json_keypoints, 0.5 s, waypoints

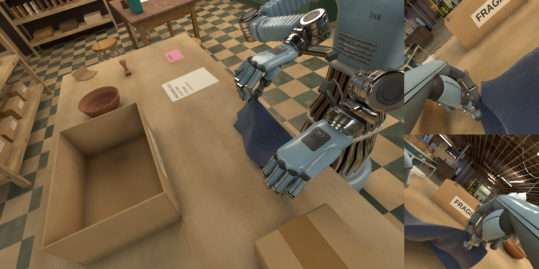R 575 85 102, 36 3 -93, 93 9 36, 1, tips 17 79 126, 24 99 127, 6 94 127, -11 91 122, -28 95 106. L 625 307 32, -8 0 -100, -100 0 8, 12, tips 16 -72 127, 26 -102 128, 7 -99 128, -11 -104 123, -28 -104 108. Camera 828 496 481, -14 -68 -72, -91 38 -18
{"right": {"points": [531.9, 82.0, 213.7, 565.2, 84.6, 98.0, 584.5, 86.4, 105.4], "thumb": [16.9, 79.3, 125.9], "index": [24.3, 98.7, 126.7], "middle": [6.0, 94.4, 127.5], "ring": [-11.0, 91.5, 122.3], "little": [-28.0, 95.2, 106.2]}, "left": {"points": [635.1, 306.6, 151.8, 608.9, 307.2, 33.6, 641.1, 307.2, 30.9], "thumb": [16.3, -71.6, 127.3], "index": [26.0, -101.8, 128.4], "middle": [7.0, -99.2, 128.0], "ring": [-11.5, -104.4, 123.4], "little": [-28.3, -104.4, 108.2]}}

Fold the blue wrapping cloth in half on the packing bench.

{"right": {"points": [532.5, 81.4, 213.5, 566.1, 84.9, 98.0, 584.8, 86.9, 105.2], "thumb": [17.2, 85.7, 123.5], "index": [24.0, 96.0, 126.0], "middle": [5.8, 89.9, 126.2], "ring": [-11.0, 91.4, 122.3], "little": [-28.0, 95.2, 106.3]}, "left": {"points": [643.6, 305.7, 163.8, 600.3, 305.9, 47.1, 666.0, 305.9, 41.4], "thumb": [16.0, -58.3, 127.6], "index": [25.3, -119.9, 127.7], "middle": [6.2, -119.7, 127.1], "ring": [-11.6, -121.1, 122.3], "little": [-27.1, -124.2, 106.4]}}
